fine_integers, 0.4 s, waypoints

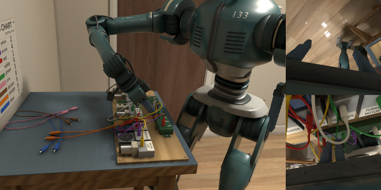R 275 -118 77, -51 39 -77, -61 -79 0, 10. L 379 334 227, 0 0 -100, 0 -100 0, 110. Base. Camera 862 368 444, -68 -63 -37, -69 72 5
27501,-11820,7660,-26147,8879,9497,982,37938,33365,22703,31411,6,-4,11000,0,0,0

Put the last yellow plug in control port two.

25886,-10524,7414,-26163,8918,9456,23,37945,33286,22740,31411,5,-3,11000,-34,14,-6
